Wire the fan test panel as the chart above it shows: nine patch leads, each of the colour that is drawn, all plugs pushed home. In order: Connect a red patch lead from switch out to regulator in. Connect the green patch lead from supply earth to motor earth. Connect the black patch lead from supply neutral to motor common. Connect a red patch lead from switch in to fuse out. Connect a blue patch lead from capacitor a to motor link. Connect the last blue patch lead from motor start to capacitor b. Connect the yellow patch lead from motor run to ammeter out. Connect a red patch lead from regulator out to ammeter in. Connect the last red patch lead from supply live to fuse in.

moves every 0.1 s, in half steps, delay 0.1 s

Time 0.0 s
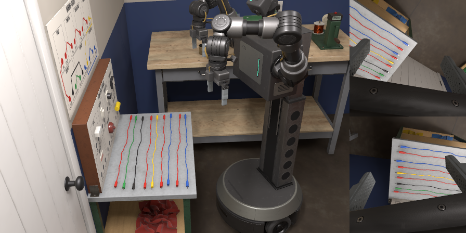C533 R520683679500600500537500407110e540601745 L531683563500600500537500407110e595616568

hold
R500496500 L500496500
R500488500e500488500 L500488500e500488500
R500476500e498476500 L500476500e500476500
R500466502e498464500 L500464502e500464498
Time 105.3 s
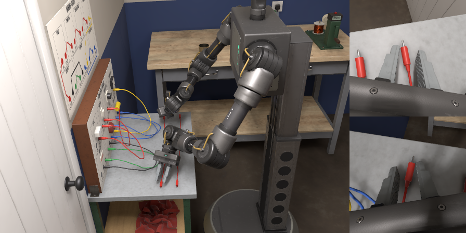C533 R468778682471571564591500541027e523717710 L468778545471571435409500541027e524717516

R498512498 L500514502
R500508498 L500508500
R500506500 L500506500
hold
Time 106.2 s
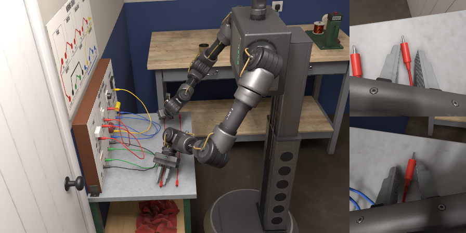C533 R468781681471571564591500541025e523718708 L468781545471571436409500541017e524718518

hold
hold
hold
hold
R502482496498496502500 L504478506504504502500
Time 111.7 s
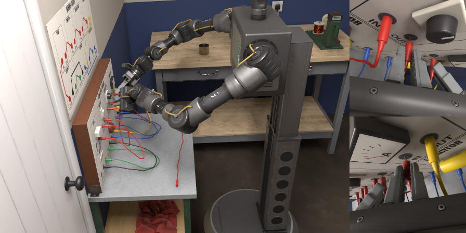C533 R409729662431551449500570571010e504675736 L410729638429551550500430571010e496699550

R476498501 L478498499
R476498499 L476498499
R476500499 L476500501
R476500499 L476502503
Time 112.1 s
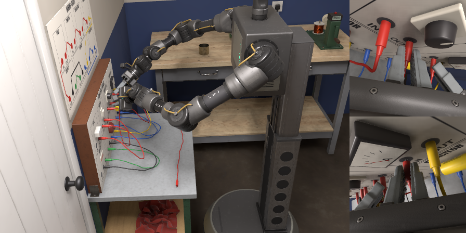C533 R408729662431552449500570571010e502674734 L409729638430551550500430571010e495698551

R480500497
hold
hold
hold
R492500498 L492502500
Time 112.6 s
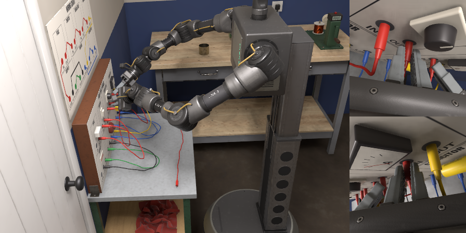C533 R407729662431551449500570571010e502675734 L408729638430551550500430571010e495698552

R498500498498502502516 L500502500502500502517
R500500498
R500500498
L500500500
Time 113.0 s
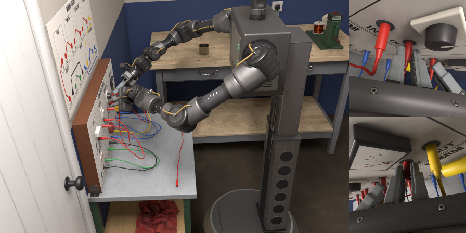C533 R407729662430551449500571571015e503675735 L408729638430550550500429571013e496698550

hold
hold
R504498502 L504498498500498500500
R516490509 L519490487496496500500
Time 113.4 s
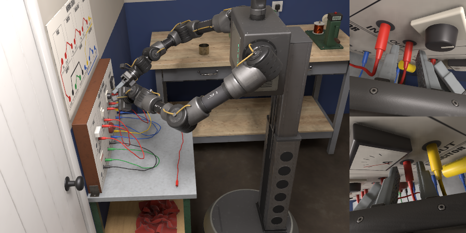C533 R407729662430550449500571571026e503675735 L408729638429550550500429571027e496699551

R531482519502502500500 L535480472494492502500
R551478530504506500500 L556474455490488504500
R566480535506510498500 L573474441486484503500
R578488538508516498500 L581480430484480501500
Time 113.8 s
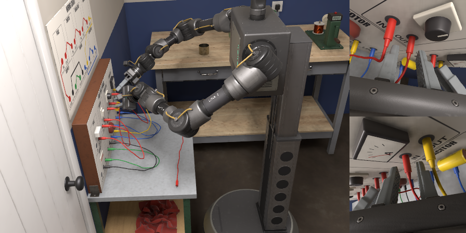C533 R413726666429551452502570572026e507673740 L415726633426551544497433574027e498701544

R582500536510520496500 L582488424486480499500
R585514530512524497500e538494534 L582498420486480499500
R583524524514526497500 L578504419486478499500
R581532522516528495500 L578514417484478497500
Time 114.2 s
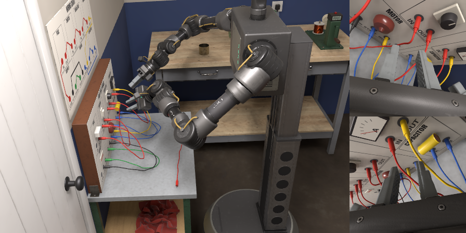C533 R430726673424556466513564575026e517671750 L432722617421555528487441579027e503705530

R577536520516528495500 L576518415484478495500
R575538517518528495500 L576522415484476493500
R575540515518528493500 L574528413484476493500
R573542513518526491500 L570534413484476491500
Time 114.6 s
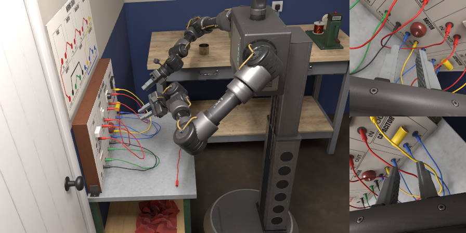C533 R447732677422561488531554578026e521676751 L448726600420559509472450582027e502699518

R572542511518524491500 L566538413484478489500
R574544509521524489500e515568471 L566546411483476487500e528512465
R574544509521524487500e526582467 L564552409483476487500e530512465
R574546509521524487500e524574463 L560556413485476485500e538516466
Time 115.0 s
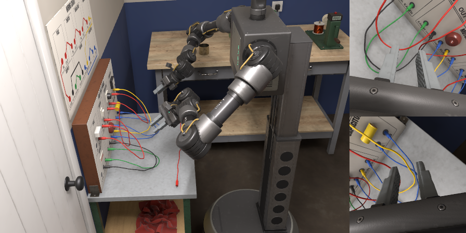C533 R462741680426566510548541578026e522685747 L463734581424564489456461581027e506698510

R570546507521524485500e512558461 L558558415485476483500e544520468
R568550507521522485500e510554458 L554562414485476483500e544522468
R566556507521522483500e512554459 L550568416485476483500e545522472
R560560505519522485500 L548574422485476481500e545524478
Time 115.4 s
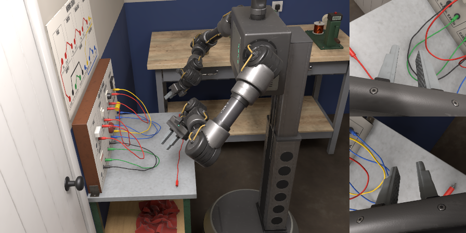C533 R477751682437571532564524573026e526698740 L475746563435570470439476576027e514702502

R556566505519522485500 L545578428485476483500
R544572504517520485500 L539584440485476485500
R530570503515516487500 L528582455485478487500
R518560503510512490500 L517572473486484489500
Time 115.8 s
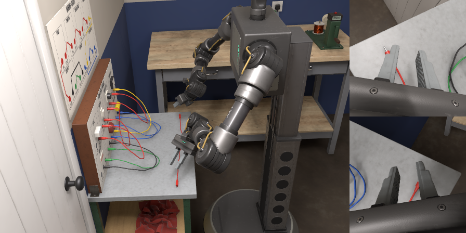C533 R489764683451571550576507564026e529709731 L484762548450572452425491566027e523707499

R508542500506508496500 L509552488490490494500
R502522500502504498500 L504528498
hold
hold
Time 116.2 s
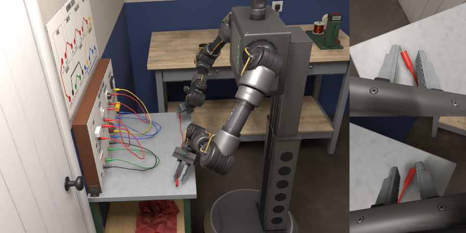C533 R491774684458570557581500559026e531713725 L487774544458571443419500559027e526712503

L500498500
hold
hold
R498512496500508500500 L498512504500492500500
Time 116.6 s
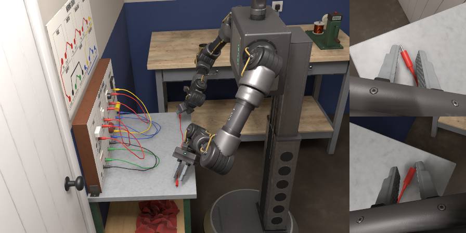C533 R491774684458571557580500559026e531713725 L487774544458571443419500559027e526712503

R496524492500516500500 L496522506500484500500
R496528492500516500500 L496526508500484500500
R496524496500512500500 L496522506500488500500
R498518496 L498518502
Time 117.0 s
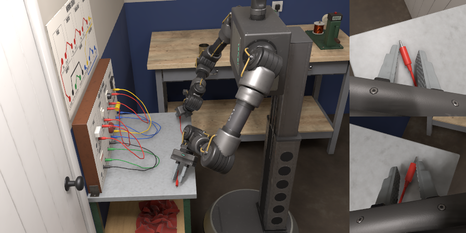C533 R490778682463571561586500552026e531716721 L486778545464571439414500551027e527715507

R500512498 L500512500500498500500
R500508500 L500508500
R500506500 L500506502
hold
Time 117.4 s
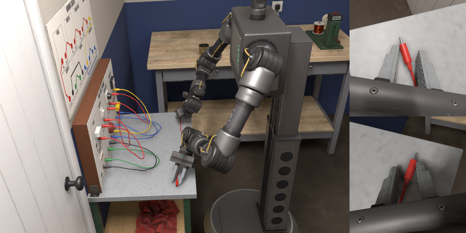C533 R490781682464571561586500550027e532718719 L486781546465571439413500550027e527717510

hold
R500502500498500500473 L500502500500500500473
hold
hold
R498502500500500500500
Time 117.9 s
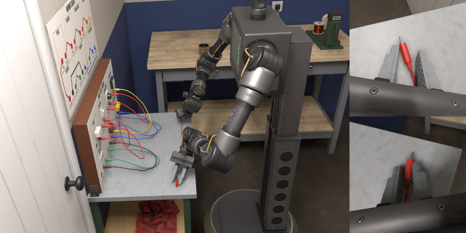C533 R490781682465571561587500550011e532718719 L486781546465571438413500550025e527717510

hold
hold
hold
hold
R496478492496492500500 L496482506504506502500
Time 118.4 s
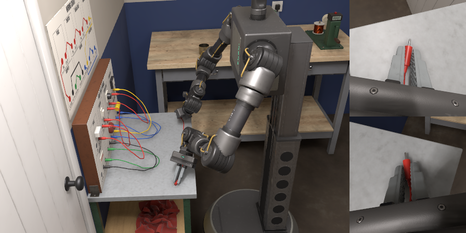C533 R490781682465571561587500550011e532718719 L486781546465571438413500550011e527717510

R493452480492482500500 L493462518506512504500
R485426467488474501500 L486446533510518504500
R482414457486470501500 L482440547510524504500
R476406451484468503500e481478519 L477438557512526507500e466476496
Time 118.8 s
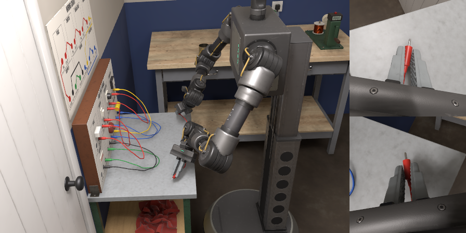C533 R488770677456575550579504562011e531715723 L484772551457573446419495558011e525714507

R472408447484466505500e479478515 L473442563512528507500
R471408443484464507500 L469446567514530507500
R471412443486466505500 L469450567514528507500
R473414443486468505500 L471454565512528505500
